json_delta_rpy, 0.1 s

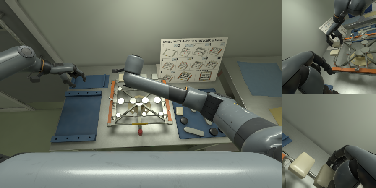R 586 48 172, -1 -1 -100, 100 4 -1, 50, tips 17 13 124, 27 79 125, 6 79 124, -13 42 58. L 494 322 231, -12 -23 -97, -64 76 -11, 24, tips 17 -18 124, 26 -74 125, 6 -44 75, -13 -40 66. Base. Head 0 60. Camera 117 0 754, 50 0 -87, 0 -100 0

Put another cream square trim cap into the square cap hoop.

{"right": {"position": {"x": -0.1, "y": 0.4, "z": -3.2}, "grip": 0.37}}
